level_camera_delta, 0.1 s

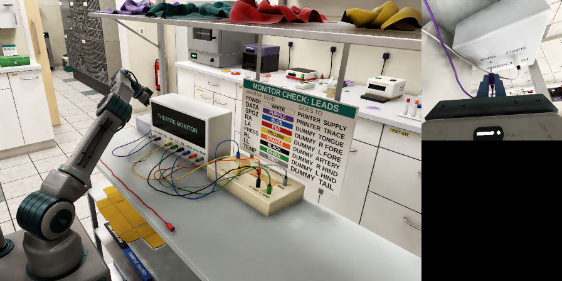R -240 459 1413, 65 71 29, -40 0 92, 12. Base. Camera 1437, 0 40 92, 100 -1 0

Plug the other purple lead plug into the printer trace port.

R499502499500501499488 B500500500
